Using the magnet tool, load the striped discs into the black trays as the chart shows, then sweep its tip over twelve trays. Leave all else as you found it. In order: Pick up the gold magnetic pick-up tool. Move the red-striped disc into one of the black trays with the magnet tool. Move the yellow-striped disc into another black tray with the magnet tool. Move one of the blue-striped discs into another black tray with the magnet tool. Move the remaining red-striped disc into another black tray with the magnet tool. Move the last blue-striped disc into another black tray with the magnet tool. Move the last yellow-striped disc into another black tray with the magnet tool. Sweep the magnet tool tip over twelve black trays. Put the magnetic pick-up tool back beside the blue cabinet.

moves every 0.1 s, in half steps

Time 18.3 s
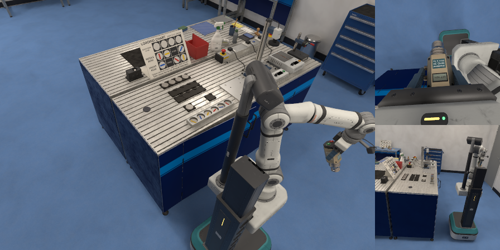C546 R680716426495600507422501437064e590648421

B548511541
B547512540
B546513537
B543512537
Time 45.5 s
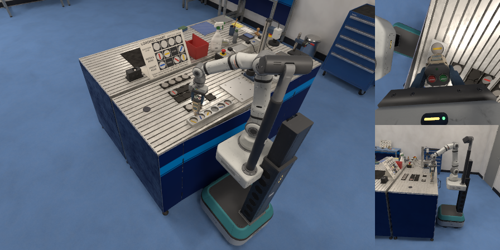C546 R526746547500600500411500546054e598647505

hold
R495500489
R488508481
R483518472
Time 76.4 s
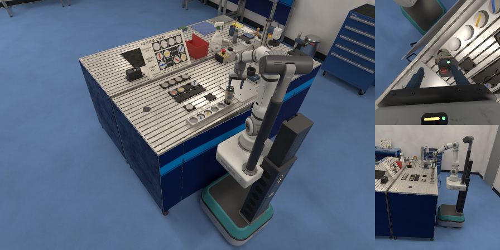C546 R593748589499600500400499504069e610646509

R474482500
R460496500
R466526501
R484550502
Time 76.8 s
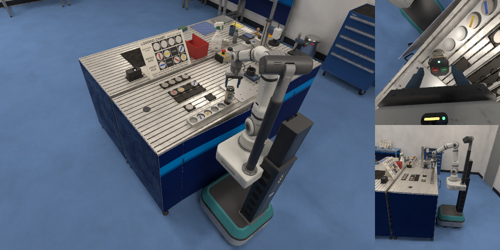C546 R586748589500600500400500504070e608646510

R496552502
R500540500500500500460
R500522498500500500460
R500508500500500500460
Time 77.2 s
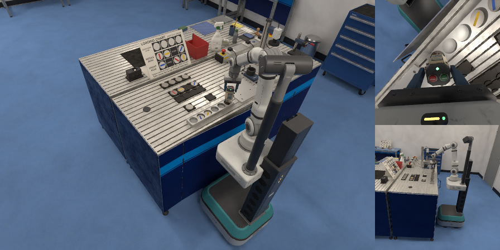C546 R586757589500600500400500504061e607647515

R500500500500500500460
R500498500500500500460
R500498500500500500490
R502496500500500500490
R502488500500500500490
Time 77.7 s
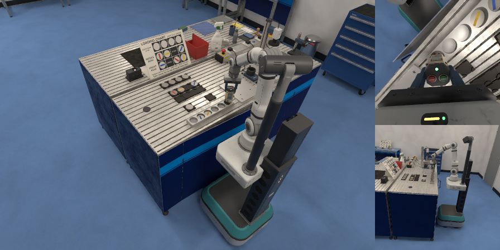C546 R586757589500600500400500504054e607647515

R500474500
R496450502502498500500
R487436505502496500500
R468436517502490500500
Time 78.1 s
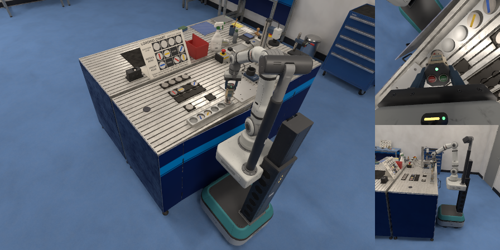C546 R585750590500600500400500503054e608647511

R445456531500482500500
R415478546500472502500
R394494554500466502500
R382498561502464500500
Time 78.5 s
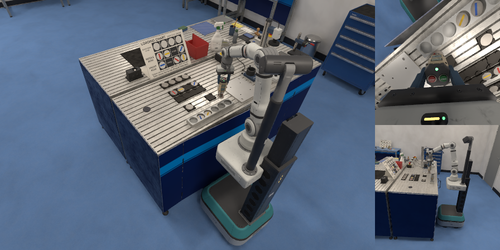C546 R569745599500600499401500485054e602649520

R379498563502462500500
R377498563502460500500
R379498563500460502500
R384496559500462502500
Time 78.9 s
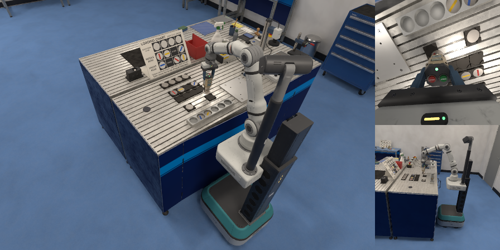C546 R544746612501600499409500458054e588656537

R394496556502466502500
R418498542502474500500
R443500531502482500500
R470504517502488500500
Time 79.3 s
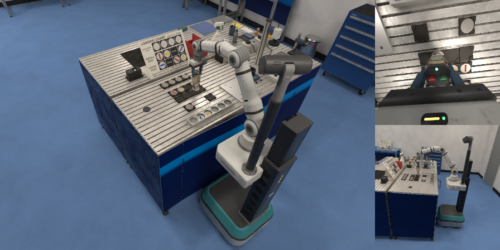C546 R526747622501600499419500441054e577666547

R487508507
R498514500
R500516498
R502512498
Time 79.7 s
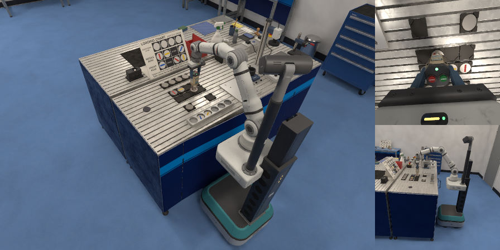C546 R524751623501600500421500439054e575668549

R502504498
hold
hold
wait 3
R502490496
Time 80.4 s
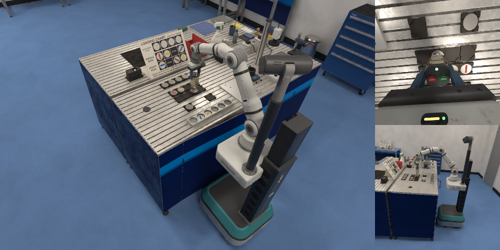C546 R524753623501600500421500439054e575668549

hold
hold
hold
R500500502
R498506504
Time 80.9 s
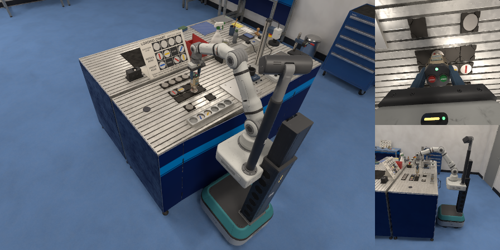C546 R524753623501600500421500439054e575668549

R498508504
R500506500
R502504498
R502504498
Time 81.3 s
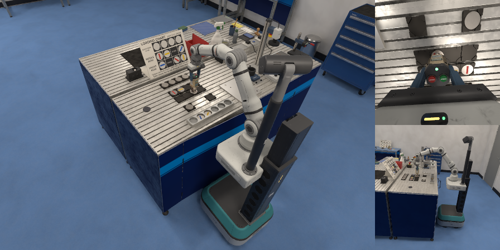C546 R524756623500600500421500439054e574669550

hold
hold
R500502498500500502516
hold
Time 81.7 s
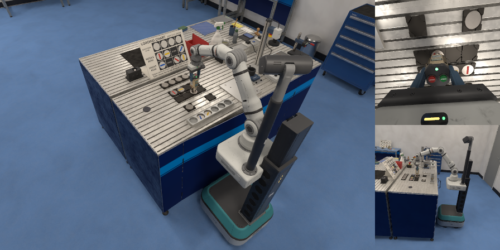C546 R524757623500600500421500439054e574669551

R500502498
hold
R502496500
R500472500
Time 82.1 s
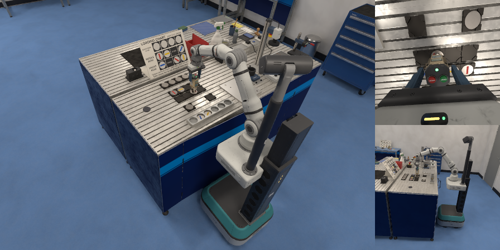C546 R524757623500600500421500439070e575669551

R498448500
R491440491
R483450484
R474476479
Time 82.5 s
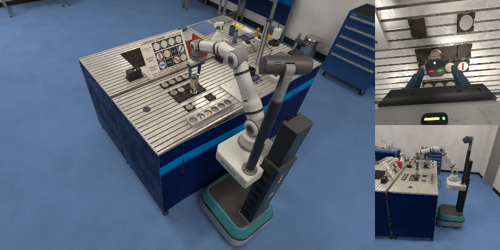C546 R522746622500600500420500439070e575667548

R474502479
R483518486
R494522495
R500516500
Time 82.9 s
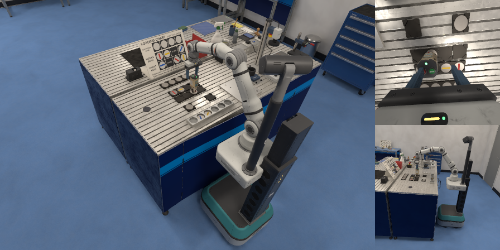C546 R518748619500600500421500439070e573667547

R502504500
R502490500
R508478505
R521480516
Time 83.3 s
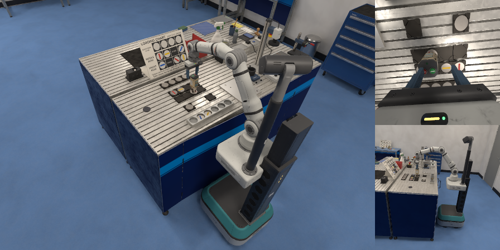C546 R519747619500600500421500439070e574667547

R532496525500500500500
R526526523
R513550511
R502552502
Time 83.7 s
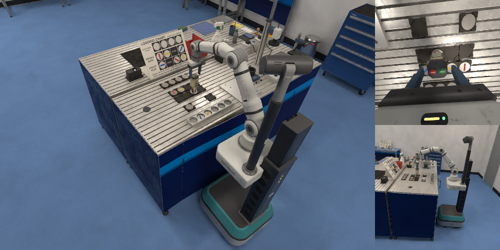C546 R524751623500600500421500439070e575668550

R500540500500500500460
R502522498500500500460
R500508498500500500460
R500498500500500500460
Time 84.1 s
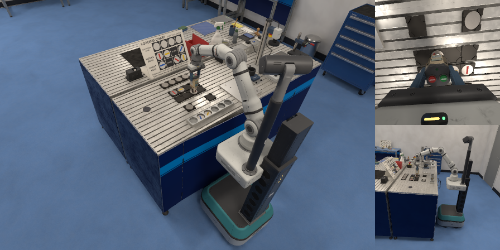C546 R524757623500600500421500439054e574669551

R500498500500500500490
R500498500500500500490
R500496500500500500490
R500488496
R501474490502496500500
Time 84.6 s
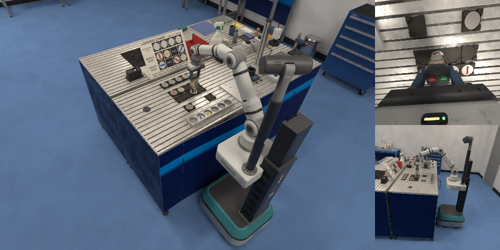C546 R524757623500600500421500439054e574669551

R503454466502484500500
R504440440502472500500
R507442408500458502500
R509460386500448502500
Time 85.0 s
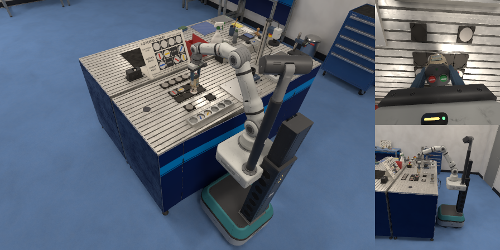C546 R524748612500600500433500425054e578662541

R510480372500442500500
R508490370500440498500
R508492370500440500500
R508492370500440500500
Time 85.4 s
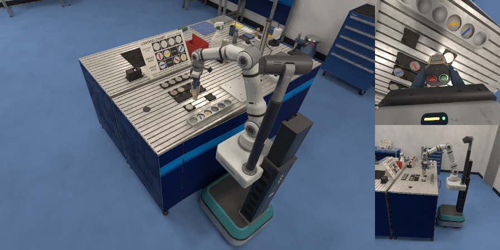C546 R526746586500600500470500404054e586652524

R511492368500440500500
R508494370500440500500
R507494380500444500500
R508494394498450500500
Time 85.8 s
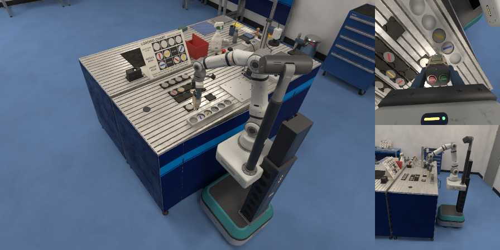C546 R527746562500600501508501400054e595648510

R505492424498464500500
R502494454500478500500
R500494480500490500500
hold
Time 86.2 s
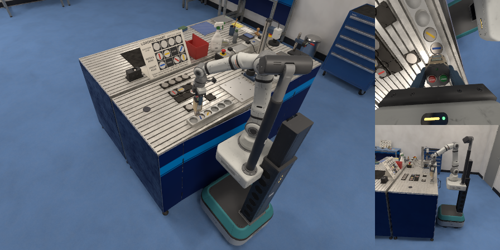C546 R528746548500600500531500405054e599646505

hold
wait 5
R500494500
hold
hold
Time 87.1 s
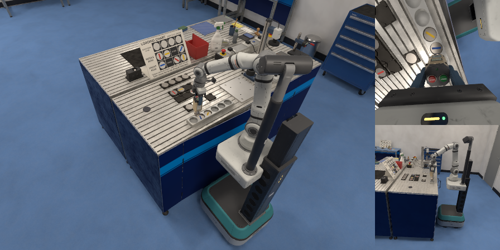C546 R528747548500600500531500405054e599647505

hold
R514500505
R525508510
R535516513
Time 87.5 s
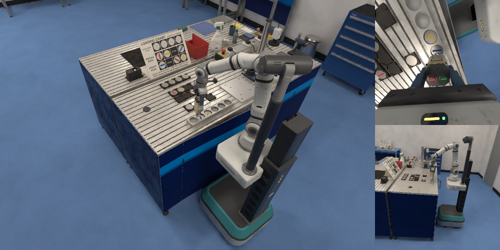C546 R530748549500600500531500405054e600646505

R533520513
R525524510
R514524505
R506522501
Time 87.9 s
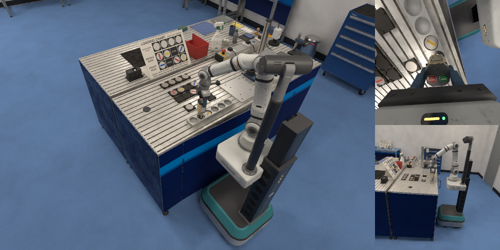C546 R535755551500600500531500405054e600646506

R502522500500500500516
R502510500
hold
R500502500
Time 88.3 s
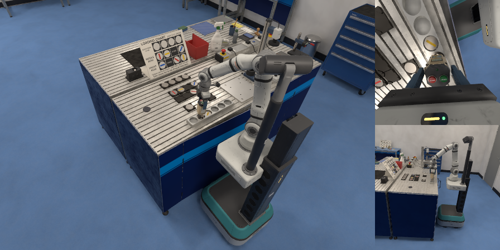C546 R535757551500600500531500405070e599647507

hold
hold
R500496498
R498472498
R496448500
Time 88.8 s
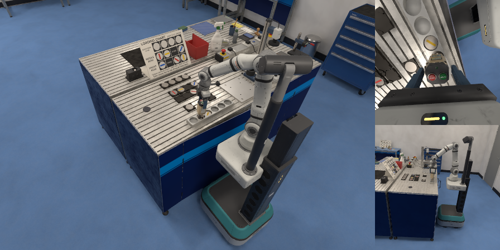C546 R535753551500600500531500405070e600647506

R495442512
R494454522
R489478531
R489500531
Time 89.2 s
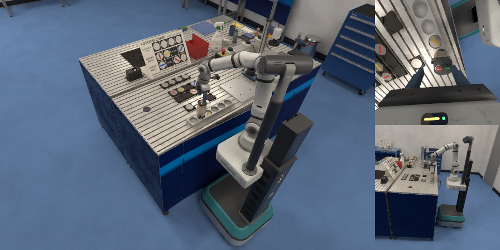C546 R533746556500600500531500405070e601646505

R492516521
R497522508
R500516500
R502504498
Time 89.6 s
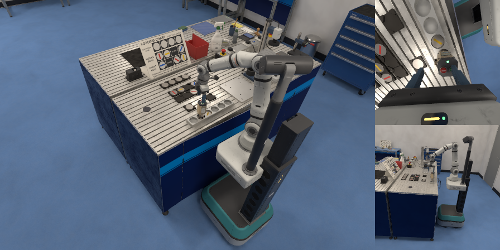C546 R533749557500600500531500405069e598647508

R502490498
R503480492
R508482475
R514496461
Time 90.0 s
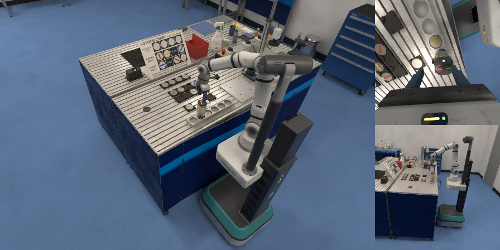C546 R534746554500600500531500405070e601646506

R511526467
R506548484
R500552498
R500540500500500500460
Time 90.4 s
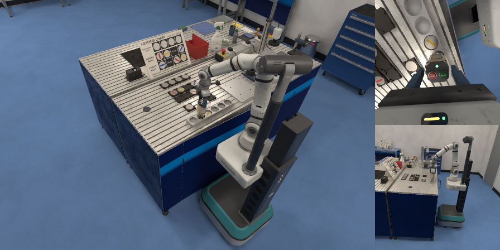C546 R535755551500600500531500405070e600646506

R500522498500500500460
R500508498500500500460
R500500502500500500460
R500498500500500500460
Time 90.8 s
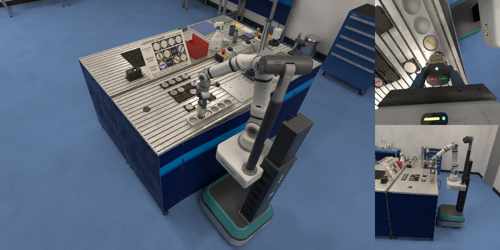C546 R535757551500600500531500405054e599647507

R500498500500500500490
R500496500502500500490
R500486500500500500490
R500470502
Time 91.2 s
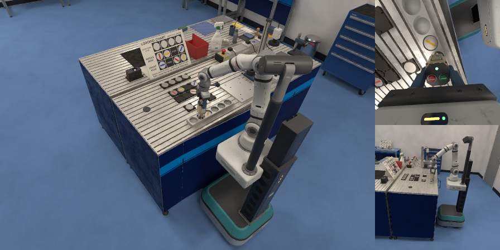C546 R535756551501600499531499405054e599647507

R495446508500504502500
R491434513502510502500
R472440536502526502500
R454462560500542500500
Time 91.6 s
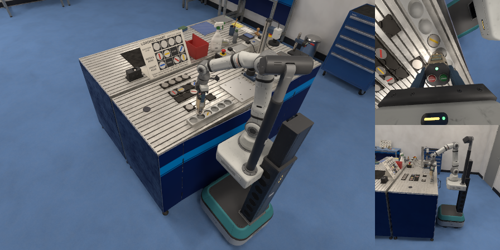C546 R531745556500600500518500402054e600646506

R434484586500560500500
R424496601500570500500
R419498609500576502500
R417498611500578502500
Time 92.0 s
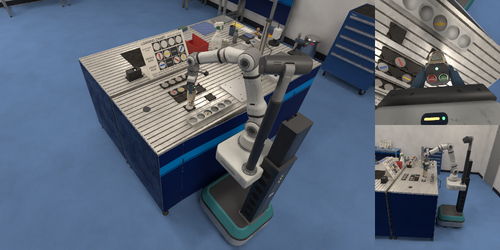C546 R518745574500600499475499403054e584652520

R417498609502578500500
R422498605502576500500
R435498588502564502500
R451498568500548502500
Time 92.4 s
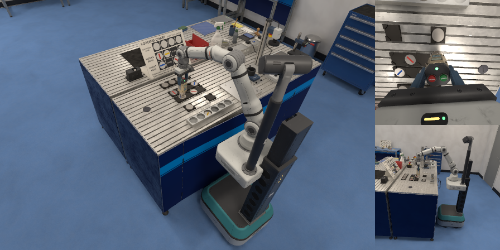C546 R501747598500600500427500432054e569663536

R470500537500528502500
R484508517500514500500
R498514502
R502516498
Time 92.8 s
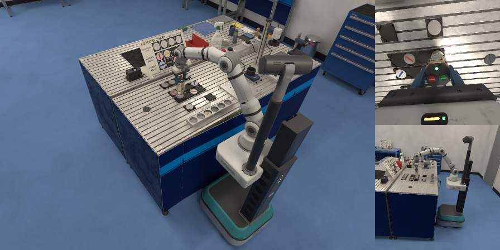C546 R498750602500600500420500440054e564669541

R500512498
R500506498
hold
R502494498
